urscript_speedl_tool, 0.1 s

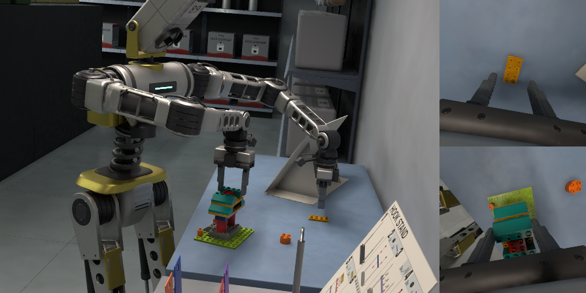R 76 537 1701, 0 100 0, 92 0 -40, 62. L 378 612 1869, 1 100 0, 18 0 98, 55. Base. Camera 675, 2 23 97, 100 -7 0

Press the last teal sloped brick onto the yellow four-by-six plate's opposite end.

speedl(in_tool([0.002, -0.001, 0.047, 0.00, 0.00, 0.00]), a=5) # right
rq_move(134) # right
speedl(in_tool([0.000, 0.000, 0.000, 0.00, 0.00, 0.00]), a=5) # left
rq_move(127) # left
set_base([0.000, 0.000, 0.00])
